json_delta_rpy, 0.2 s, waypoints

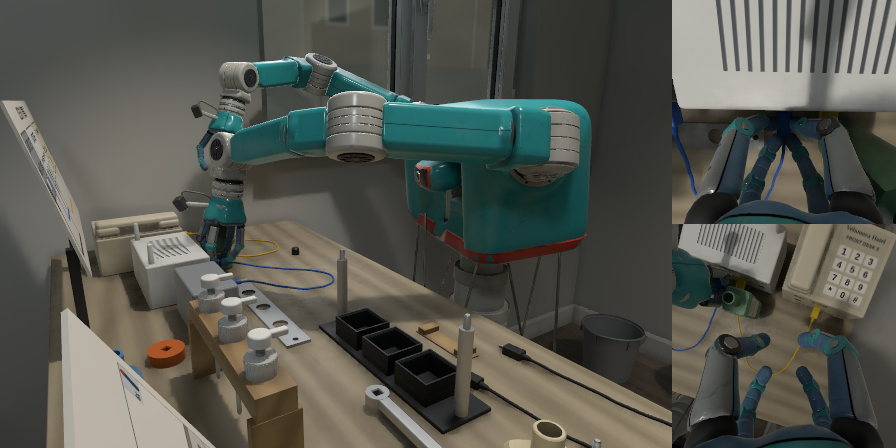R 601 -139 198, 27 21 -94, -9 -97 -24, 45, tips 0 -29 123, 29 0 124, 0 29 123, -29 0 123. L 604 55 45, 19 7 -98, 89 -43 14, 14, tips 0 17 123, 17 0 123, 0 -10 122, -10 0 123. Base. Camera 551 941 351, -20 -94 -27, -98 21 -1

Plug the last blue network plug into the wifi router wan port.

{"right": {"position": {"x": 0.2, "y": 0.1, "z": -0.2}, "thumb": {"thumb_x": 0.0, "thumb_y": -0.1, "thumb_z": 0.0}, "index": {"index_x": 0.1, "index_y": 0.0, "index_z": -0.1}, "middle": {"middle_x": 0.0, "middle_y": 0.1, "middle_z": -0.1}, "ring": {"ring_x": -0.8, "ring_y": 0.0, "ring_z": 0.0}}, "left": {"position": {"x": 6.3, "y": 2.4, "z": 1.6}, "rotation": {"roll": 0.9, "pitch": -3.4, "yaw": 0.0}, "grip": 0.00, "thumb": {"thumb_x": 0.0, "thumb_y": -7.0, "thumb_z": -3.0}, "index": {"index_x": -11.0, "index_y": 0.0, "index_z": -5.0}, "middle": {"middle_x": 0.0, "middle_y": 8.0, "middle_z": -4.1}, "ring": {"ring_x": 9.0, "ring_y": 0.0, "ring_z": -5.0}}}
